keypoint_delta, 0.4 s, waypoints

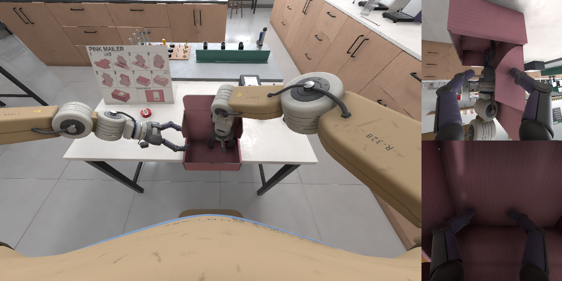R 46 576 350, 0 100 8, -100 0 1, 63, tips 0 -41 146, 0 38 146. L -102 446 312, 76 61 25, -31 0 95, 65, tips 0 42 146, 0 -40 146. Base. Head 0 56. Camera 595, 0 83 56, 100 0 0

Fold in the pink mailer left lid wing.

R501507500506501500497501500t500502501i500505502 L556500504462501529496501556t500496500i500500500 B500500500 E500500
